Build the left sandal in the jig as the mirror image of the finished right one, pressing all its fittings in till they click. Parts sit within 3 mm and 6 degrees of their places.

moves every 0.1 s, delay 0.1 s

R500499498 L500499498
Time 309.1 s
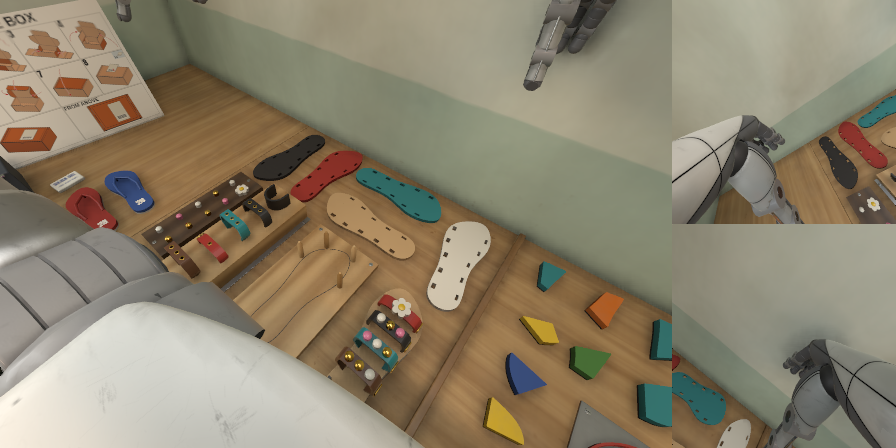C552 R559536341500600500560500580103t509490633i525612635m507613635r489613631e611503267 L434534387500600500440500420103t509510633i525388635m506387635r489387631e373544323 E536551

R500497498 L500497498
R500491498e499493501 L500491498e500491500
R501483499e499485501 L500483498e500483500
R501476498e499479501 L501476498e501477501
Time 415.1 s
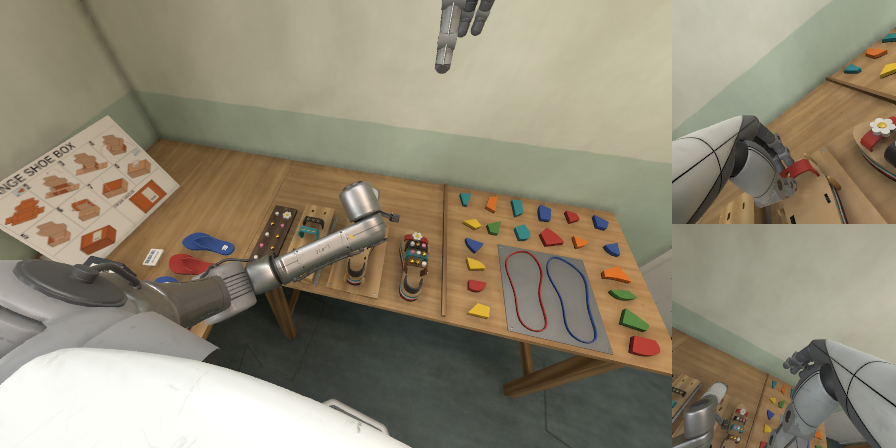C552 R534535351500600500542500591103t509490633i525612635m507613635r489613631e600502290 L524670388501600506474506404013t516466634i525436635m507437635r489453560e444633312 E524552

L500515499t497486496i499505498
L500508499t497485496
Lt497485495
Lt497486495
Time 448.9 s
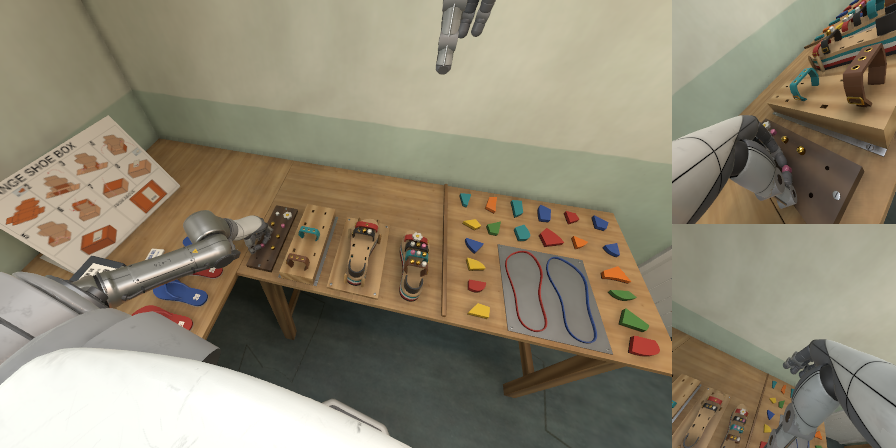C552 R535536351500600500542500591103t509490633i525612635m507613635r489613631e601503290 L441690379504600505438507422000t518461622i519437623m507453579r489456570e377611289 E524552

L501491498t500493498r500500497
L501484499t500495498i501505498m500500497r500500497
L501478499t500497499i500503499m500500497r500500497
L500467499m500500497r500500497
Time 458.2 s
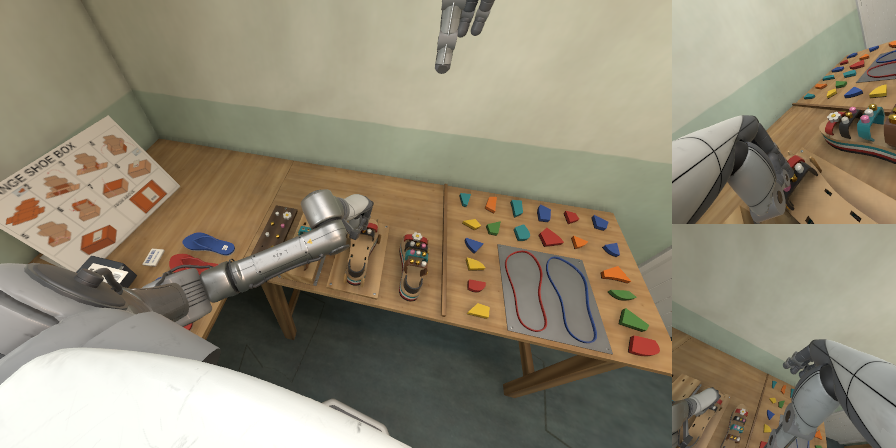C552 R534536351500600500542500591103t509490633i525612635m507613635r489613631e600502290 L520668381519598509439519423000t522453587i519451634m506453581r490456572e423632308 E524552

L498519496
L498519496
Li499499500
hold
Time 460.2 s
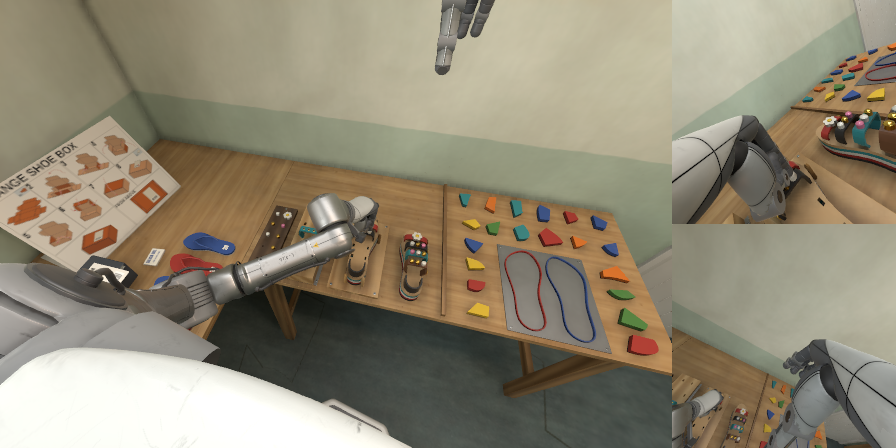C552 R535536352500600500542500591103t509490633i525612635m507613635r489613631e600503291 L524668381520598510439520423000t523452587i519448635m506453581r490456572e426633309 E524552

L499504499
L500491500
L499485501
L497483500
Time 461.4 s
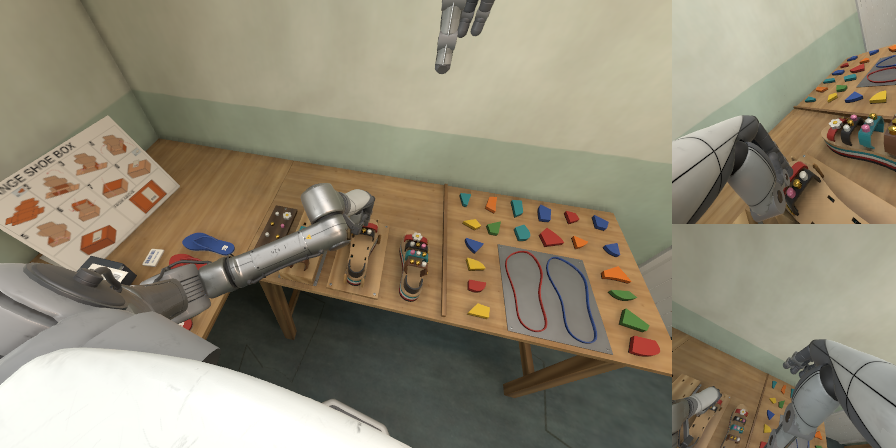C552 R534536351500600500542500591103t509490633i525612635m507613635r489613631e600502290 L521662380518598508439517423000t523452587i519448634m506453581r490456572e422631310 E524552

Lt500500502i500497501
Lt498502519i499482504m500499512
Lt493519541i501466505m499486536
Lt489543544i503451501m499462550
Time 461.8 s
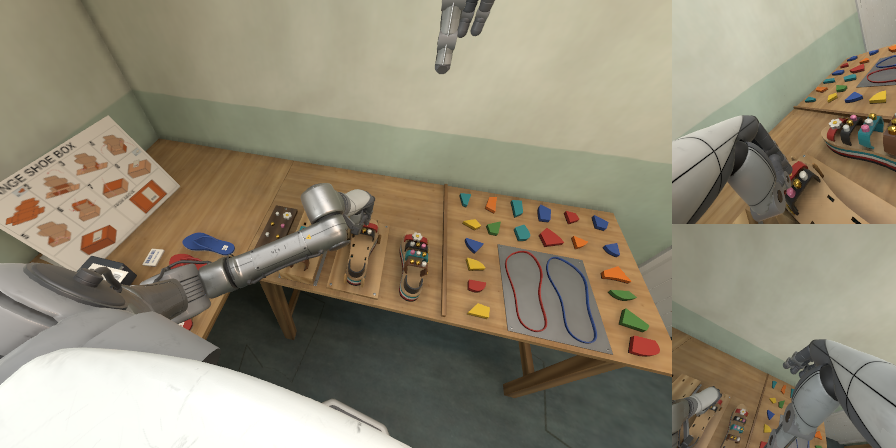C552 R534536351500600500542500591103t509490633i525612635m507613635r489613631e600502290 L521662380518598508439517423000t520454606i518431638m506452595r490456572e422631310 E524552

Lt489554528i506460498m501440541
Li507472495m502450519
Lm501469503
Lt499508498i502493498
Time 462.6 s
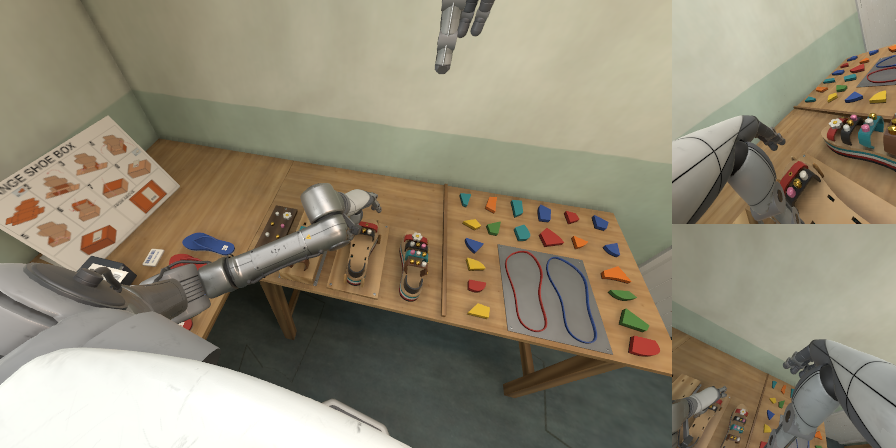C552 R534536351500600500542500591103t509490633i525612635m507613635r489613631e600502290 L520662380518598508439517423096t510505634i525392635m507393635r490456572e421631309 E524552

L488500499500496501500t502489500i500510500m500512500
L484499500499495501500t502490500i500510500m500511500
L479499500499494502500t502490500i500510500m500511500
L477500499499493503500t502490500i500511500m500511500
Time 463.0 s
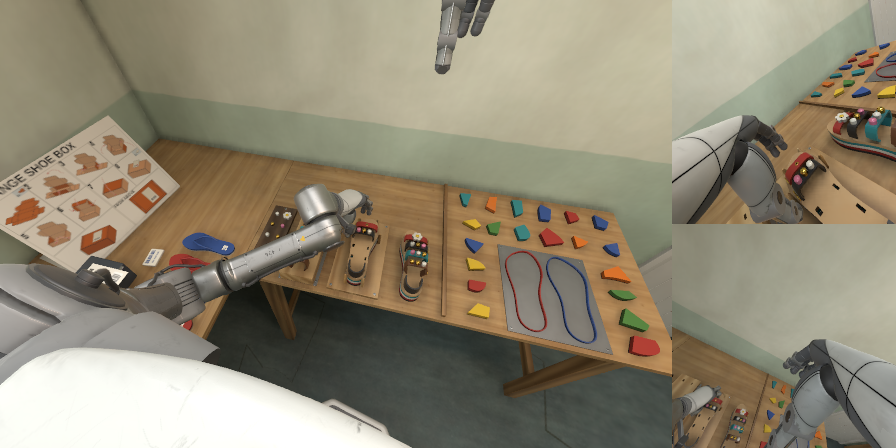C552 R534536351500600500542500591103t509490633i525612635m507613635r489613631e600502290 L513663380516598508444515418069t512492634i525404635m506408635r490456572e418631307 E524552

L476500500499492503500t502489500i500511500m500511500
L475500500499492503500t502490500i500511500m500511500
L475500500499492503500t501491500i500511500m500505500
L475500500499493503500t500498500i500505500m500504500
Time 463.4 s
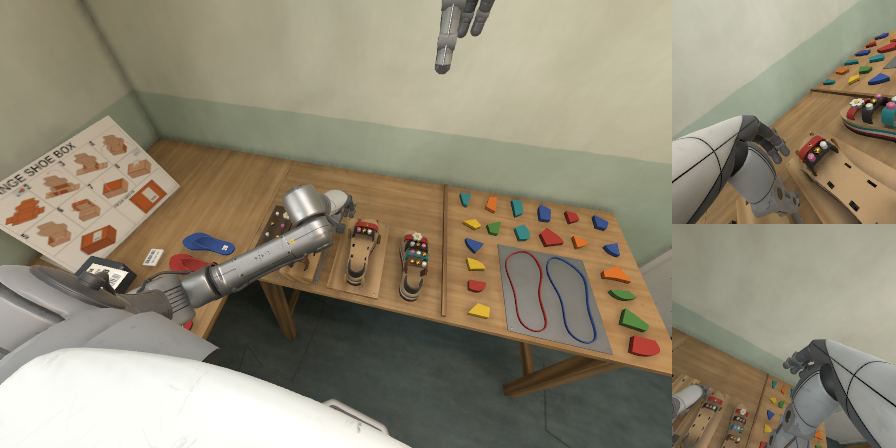C552 R534536351500600500542500591103t509490633i525612635m507613635r489613631e600502290 L502663381511599508454512412044t514479634i525418635m506420635r490456572e414632303 E524552

L475500500499493503500t500498500i500504500
L476499500499492503500t500497500i500502500m500503500
L476500500499492503500t501481496i499510498m500509497r500500497e491498497
L476500500499492503500t500499500i500501500m501500500r499500500
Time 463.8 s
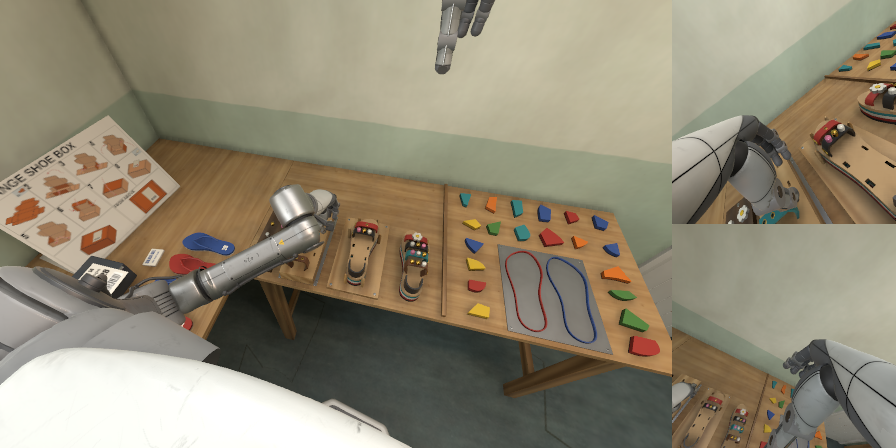C552 R534536351500600500542500591103t509490633i525612635m507613635r489613631e600502290 L492663381507600507463509407033t515473634i525424635m506424635r490456571e410631301 E524552

L476500500499493503500m500498501
L479500499499493502500r500500501
L483499499499494502500
L487499500499496502500t500501500
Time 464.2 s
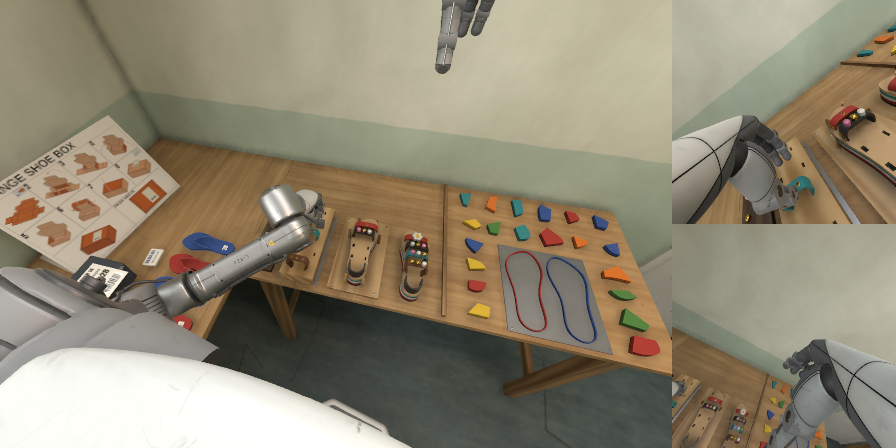C552 R534536351500600500542500591103t509490633i525612635m507613635r489613631e600502290 L482664382503600506473507404037t514476634i525423635m506423636r489456571e407631298 E524552

L490499500499497502500
L494499499500498501500
hold
hold
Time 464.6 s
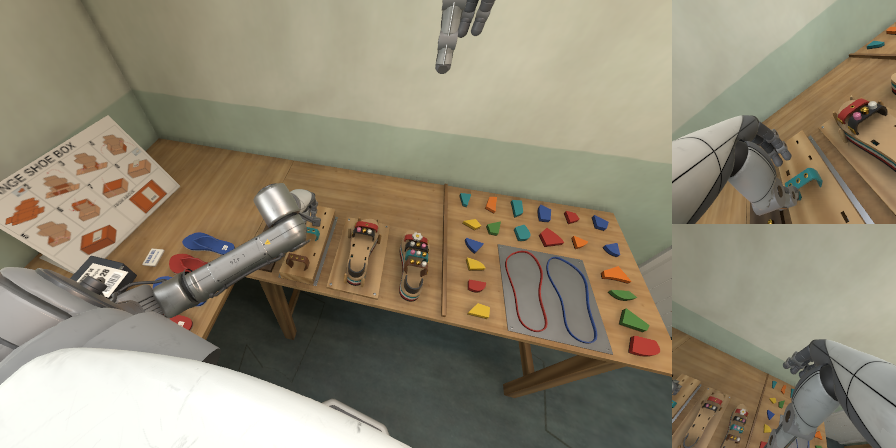C552 R534536351500600500542500591103t509490633i525612635m507613635r489613631e600502290 L479664382502600505475506403037t514476634i525423635m506423636r489456571e406630298 E524552

L500499499
hold
L500504499t500497500i500503500m500504500
L501513499t501496500i500505500m500506500
L501519498t501496500
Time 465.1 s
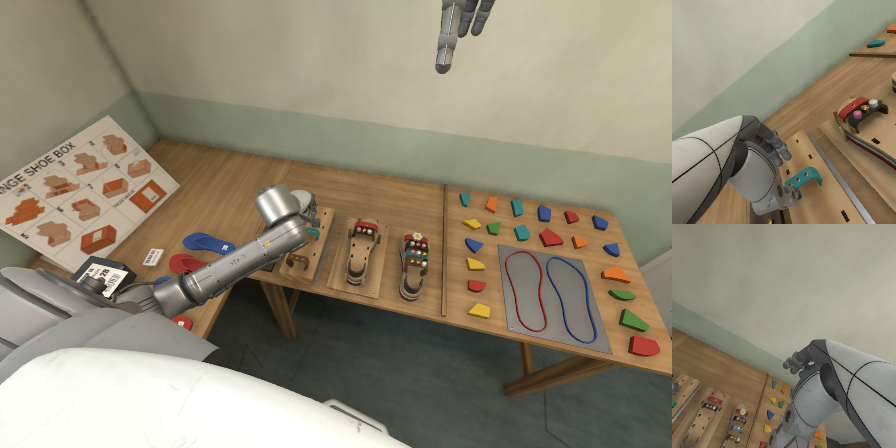C552 R534536351500600500542500591103t509490633i525612635m507613635r489613631e600502290 L479666382501600505475505403032t515474634i525425635m506426636r489456571e406631297 E524552

L501519499t501496500i500505500m500506499
L501514499500500500500i500505500m500506499
Lt500497500i500505500m500505500
Lt501497500i500505500m500504500
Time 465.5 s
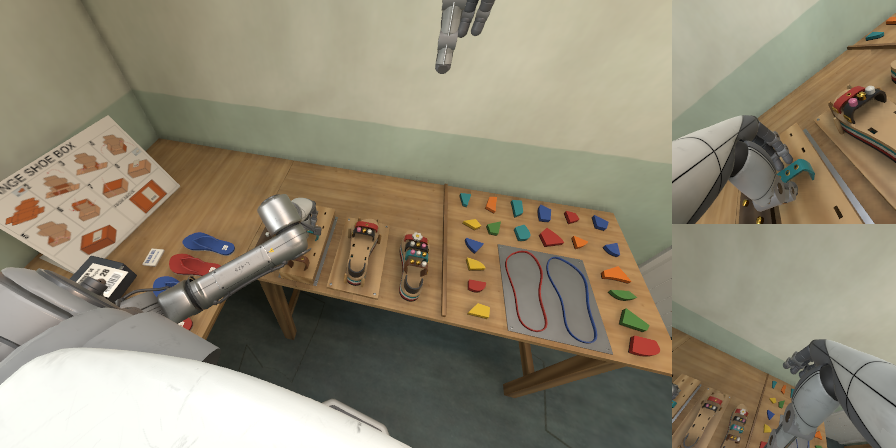C552 R534536351500600500542500591103t509490633i525612635m507613635r489613631e600502290 L479672382501600505475505403022t515470634i525432635m506433635r489456571e407632295 E524552

Lt501496500i500505500m500504500
Li500505500m500505500
Lt501496500i500505500
Lt500499500i500501500m500500499
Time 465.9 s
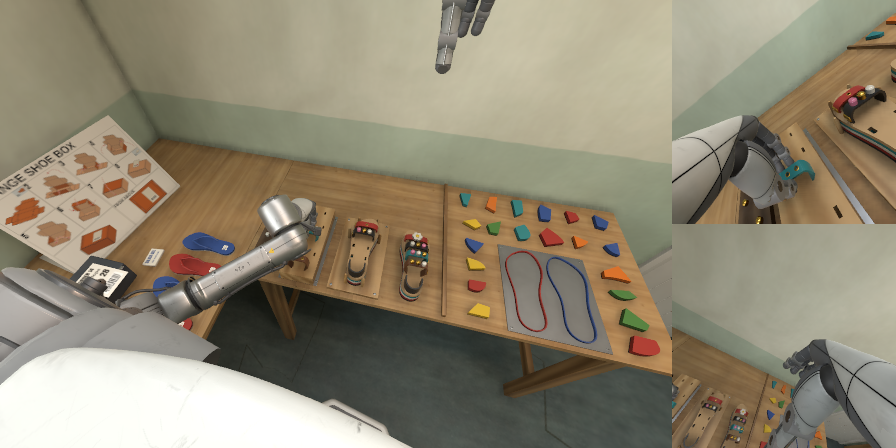C552 R534536351500600500542500591103t509490633i525612635m507613635r489613631e600502290 L479672382501600505475505403015t515468634i525436636m506437636r489456571e407632295 E524552

Lt501492498i500503498m500502498r500500499
Lt501486496i499505497m500505497r500500497
Lt501484495i499507497m500507497
Lt501485496m500508497r500500497
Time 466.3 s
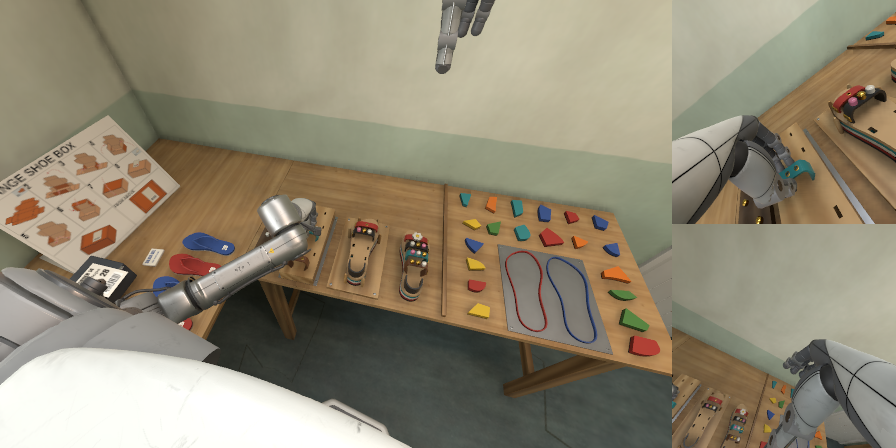C552 R534536351500600500542500591103t509490633i525612635m507613635r489613631e600502290 L479672382501600505475505403013t516466634i526437635m507436635r489456568e407632295 E524552

Lt501486496i499508498r500500497
Lt501486496r500500497
L500495498t501486496m499507497r500500497
L500489498t501485496r500499497
L501481499t501485495r500499497
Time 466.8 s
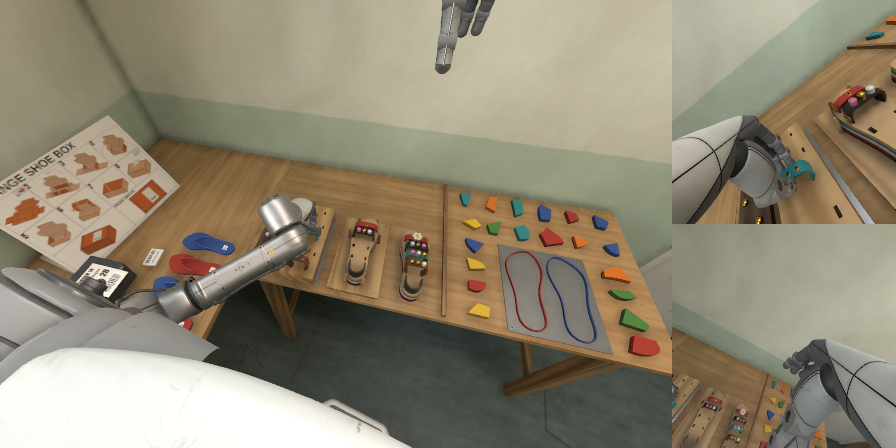C552 R534536351500600500542500591103t509490633i525612635m507613635r489613631e600502290 L479671382501600505475505403013t516466634i526437635m507437635r489456565e407632295 E524552

L501472499t501485495r500499497e497493513
L504466498t501485495e499492516
L510462496t501486496r500499498e505494518
L525471492t501486496e518500518
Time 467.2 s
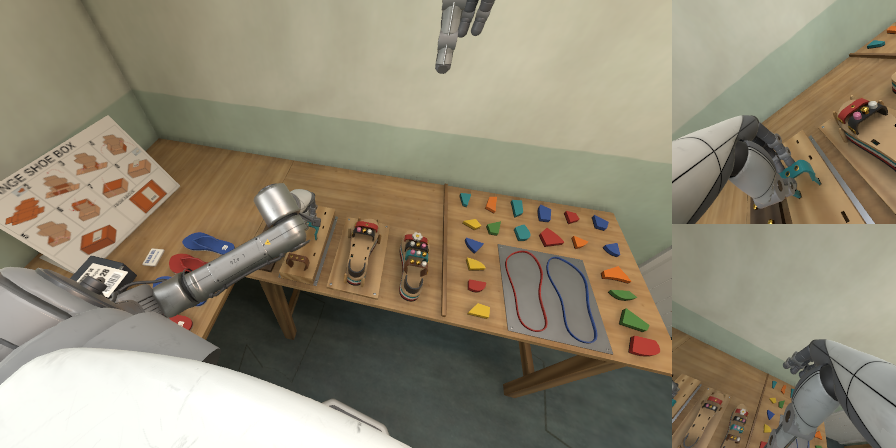C552 R534536351500600500542500591103t509490633i525612635m507613635r489613631e600502290 L480660382501600505475506403013t516466634i526437635m507437635r489455561e407630300 E524552

L541485488t501486496r500498499
L551495486t501485495
L554498486t501485495
L554499487t501485495
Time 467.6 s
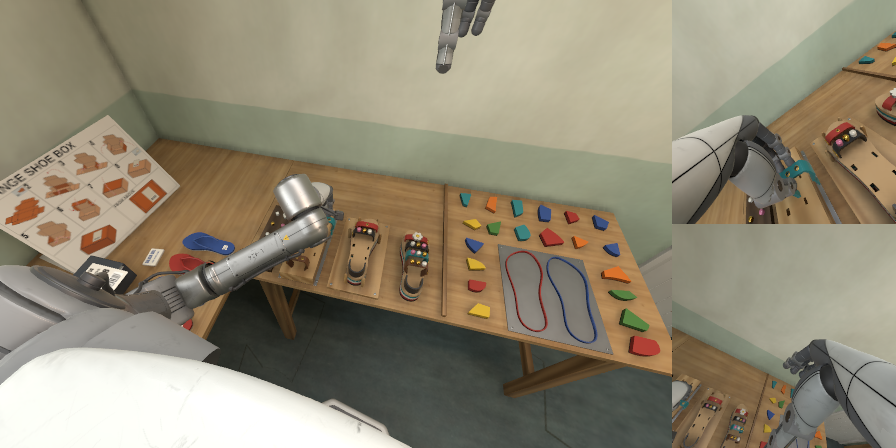C552 R534535351500600500542500591103t509490633i525612635m507613635r489613631e600502290 L497654377501600505475505403013t516466634i526437635m507437635r489453560e422633305 E524552

L553499488499500500500t501486496
L542502491t501486496e535502509
L527508494500501500500t501486496
L513508496t501485496
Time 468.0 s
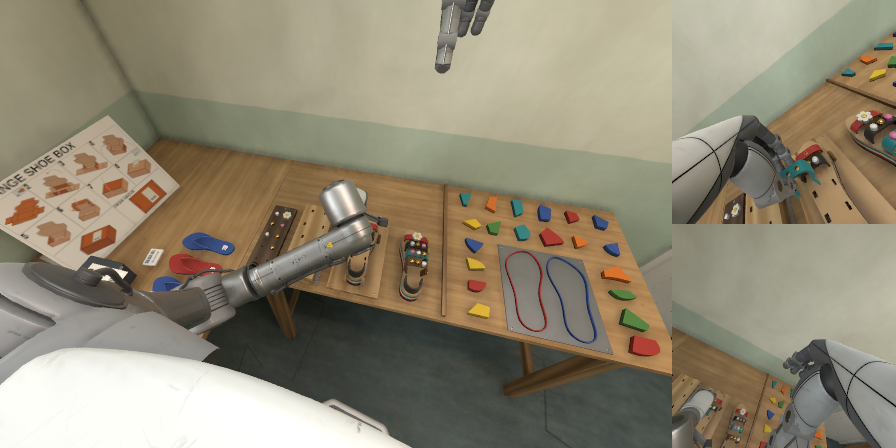C552 R534535351500600500542500591103t509490633i525612635m507613635r489613631e600502290 L516655373501600504475504403013t516466634i526437635m507437635r489453560e436635308 E524552

Lt501485496
hold
hold
L500505496501499500500
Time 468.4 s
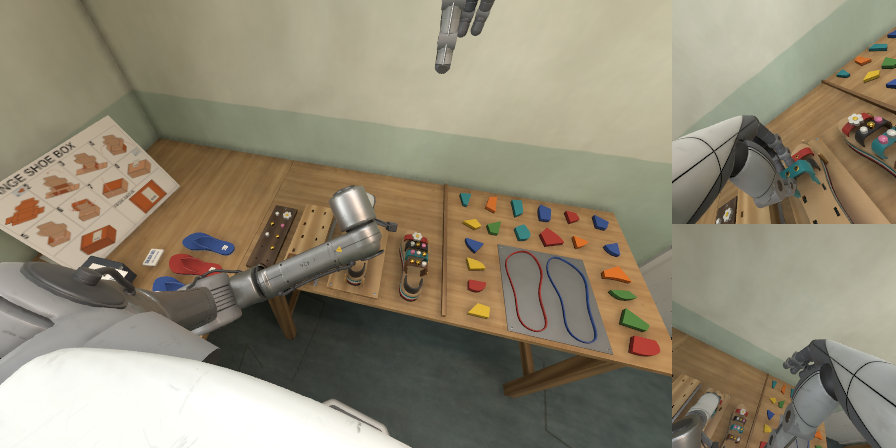C552 R534535351500600500542500591103t509490633i525612635m507613635r489613631e600502290 L518657373501600504475505403013t516466634i526437635m507437635r489453560e437635307 E524552

L499510494502498500500
L499511495
L500509498
L500506499
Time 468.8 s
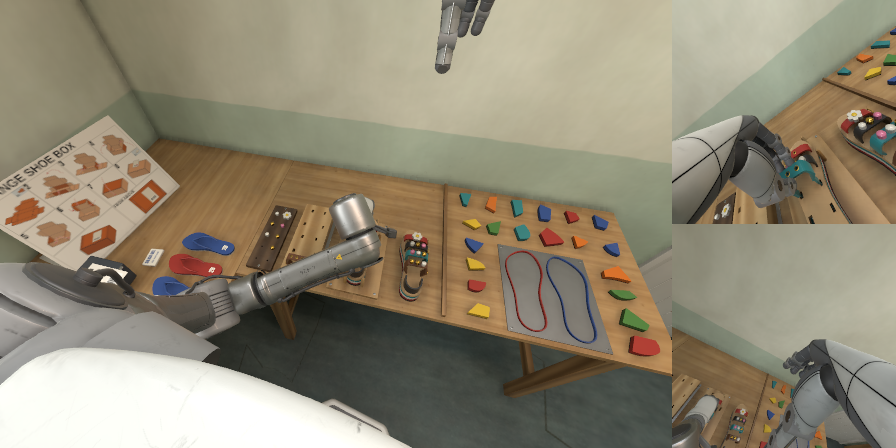C552 R534535351500600500542500591103t509490633i525612635m507613635r489613631e600502290 L518660371501600506476506403013t516466634i526437635m507437635r489453560e436637304 E524552

hold
hold
hold
L500507498
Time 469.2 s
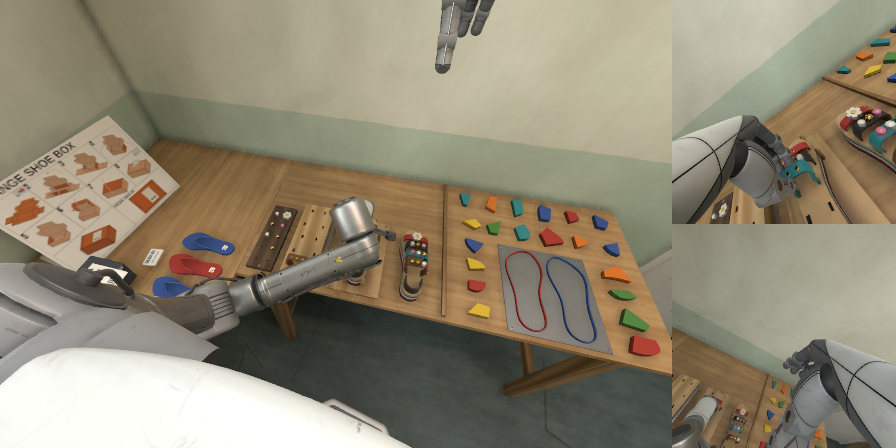C552 R534536351500600500542500591103t509490633i525612635m507613635r489613631e600502290 L518662371501600506476506403013t516466634i526437635m507437635r489453560e436637304 E524552

L500516499
L500519499
L501515499
L501508498
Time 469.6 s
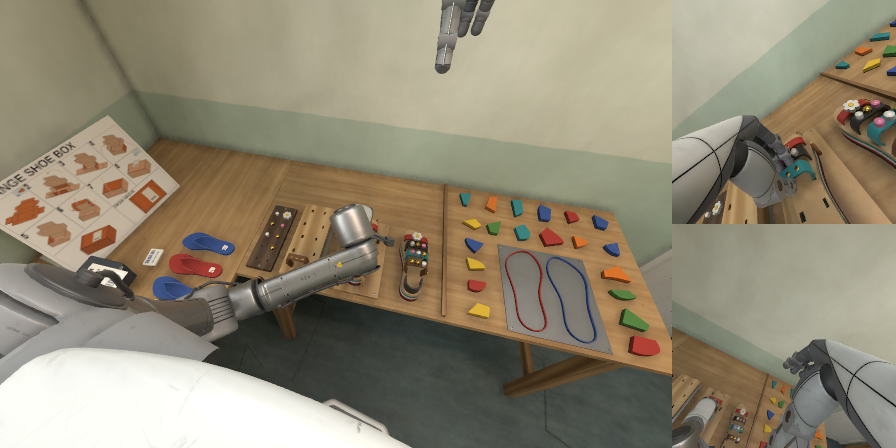C552 R534535351500600500542500591103t509490633i525612635m507613635r489613631e600502290 L518669371501600506476506403013t516466634i526437635m507437635r489453560e436638302 E524552

L500502498
hold
hold
Lt501493498i499504499m500504499
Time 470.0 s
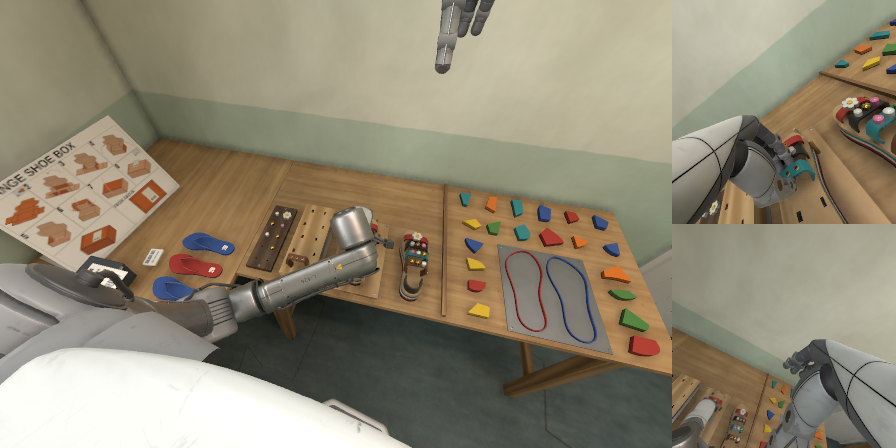C552 R534536351500600500542500591103t509490633i525612635m507613635r489613631e600502290 L518669371501600506476506403013t516466634i526437635m507436635r489453560e435638302 E524552

Lt500501500i500501500m500501500
Li500499500m500499500
Lt500501500
Li500499500m500499500
Lt500501500i500499500m500499500
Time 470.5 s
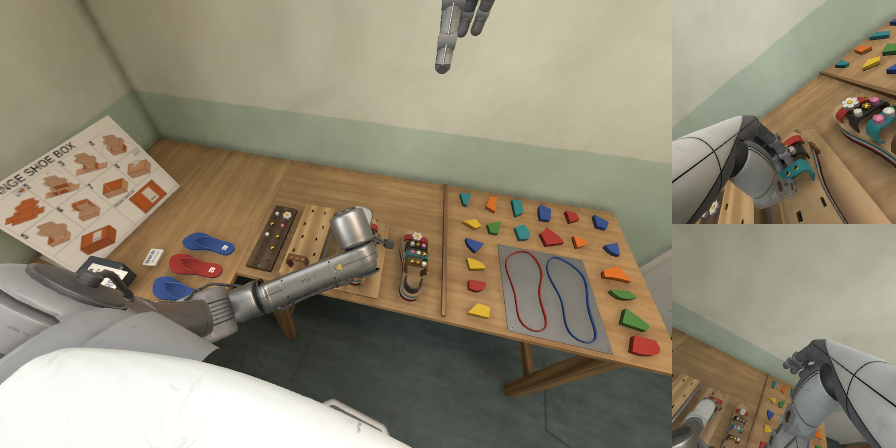C552 R534536351500600500542500591103t509490633i525612635m507613635r489613631e600502290 L518669371501600506476506403017t516467634i526435636m507434635r489453560e435638301 E524552

Lt499505500i500495500m500495500
Li499492499m500493499r500502505
Lt500503500i499494499
Lt500499500i499497500m500498500r500501506
L500495499r500501506
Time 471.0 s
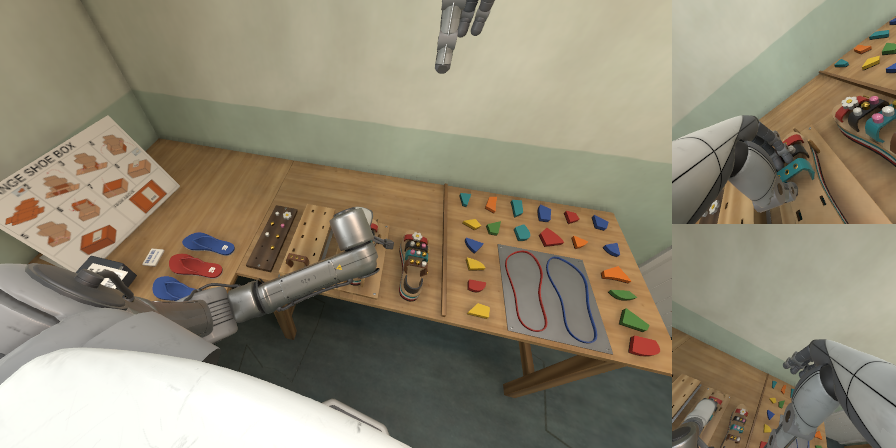C552 R534535351500600500542500591103t509490633i525612635m507613635r489613631e600502290 L518670371501600506476506403027t515472634i526428635m507428634r489455564e435638301 E524552

L500487499i500501500m500500501r500501505
L499486494498500500500r500501504e500497507
L497492486495501501500r500501502
L496501484495501501500
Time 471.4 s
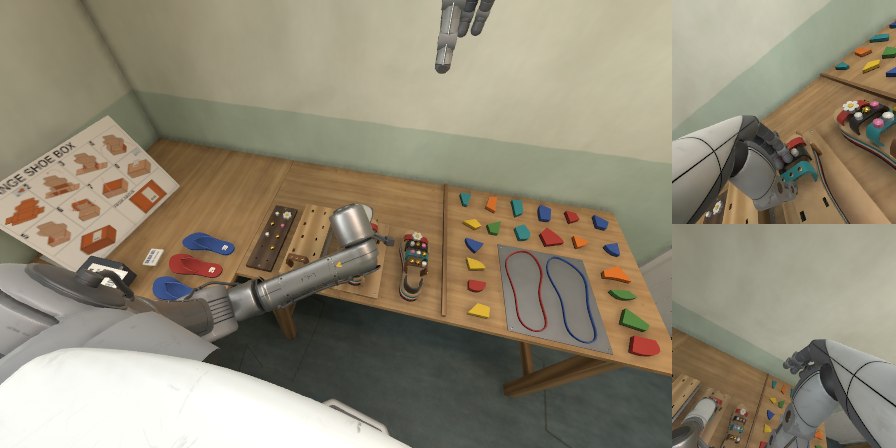C552 R534535351500600500542500591103t509490633i525612635m507613635r489613631e600502290 L518666370501600504476504403026t515470634i525428635m507428635r489456570e435638302 E524552

L497509490
L499513495
L499517496499500501500
L499519496i500500501
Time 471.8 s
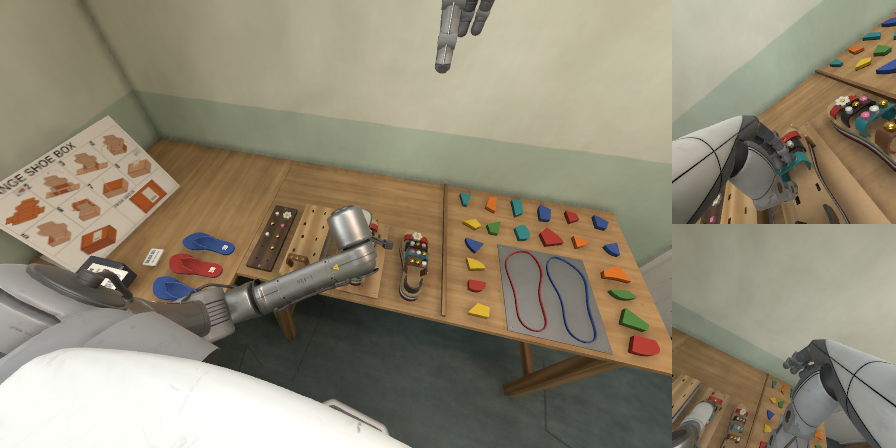C552 R534535351500600500542500591103t509490633i525612635m507613635r489613631e600502291 L517667367501600502475503403025t515470634i525428635m507428635r489457571e434638301 E524552

hold
hold
L499507497i501499502
L499496497m501499502
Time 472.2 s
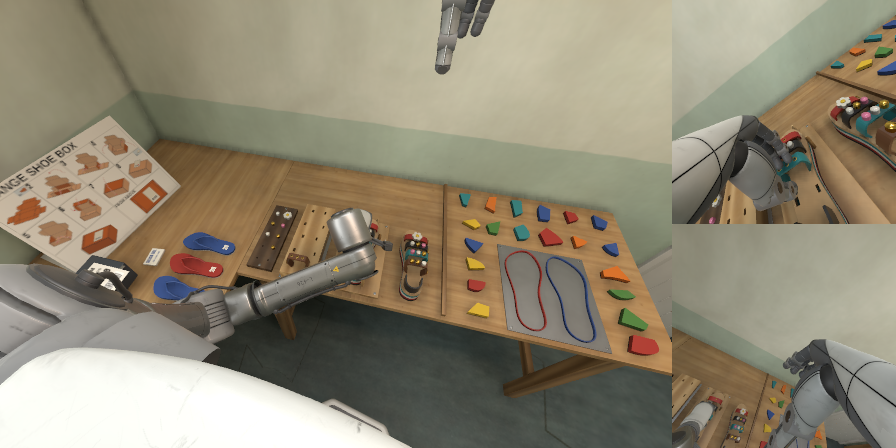C552 R535536352500600500542500591103t509490633i525612635m507613635r489613631e600503291 L517667368502600504476504403025t515470634i525429634m507429634r489457571e434639302 E524552

L500489498
L500485499
L499488498m500500499
Li500501499
